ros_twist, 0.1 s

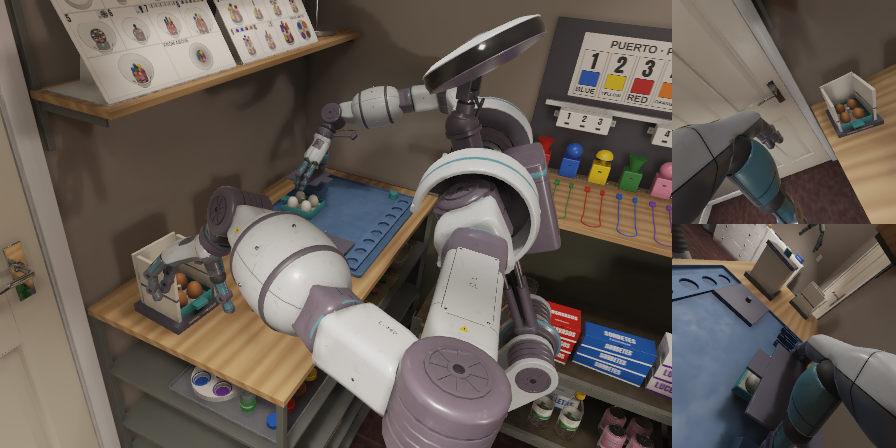R 649 -553 108, 20 -2 -98, 18 98 1, 119, tips 22 -13 151, 30 139 148, 5 127 155. L 548 417 304, 1 0 -100, -100 -1 -1, 119, tips 22 14 152, 30 -130 154, 6 -130 154. Base. Camera 94 1072 931, 23 -83 -51, -95 -29 5

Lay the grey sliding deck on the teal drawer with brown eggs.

right_twist: {linear: {x: -0.006, y: 0.230, z: 0.046}, angular: {x: 0.00, y: 0.00, z: 0.00}}
right_gripper: {position: 0.111}
right_thumb: {thumb_x: 0.000, thumb_y: 0.000, thumb_z: 0.000}
right_index: {index_x: 0.000, index_y: 0.000, index_z: 0.000}
right_middle: {middle_x: 0.000, middle_y: 0.000, middle_z: 0.000}
left_twist: {linear: {x: 0.000, y: 0.000, z: 0.000}, angular: {x: 0.00, y: 0.00, z: 0.00}}
left_gripper: {position: 0.119}
left_thumb: {thumb_x: 0.000, thumb_y: 0.000, thumb_z: 0.000}
left_index: {index_x: 0.000, index_y: 0.000, index_z: 0.000}
left_middle: {middle_x: 0.000, middle_y: 0.000, middle_z: 0.000}
cmd_vel: {linear: {x: 0.000, y: 0.000}, angular: {z: 0.00}}
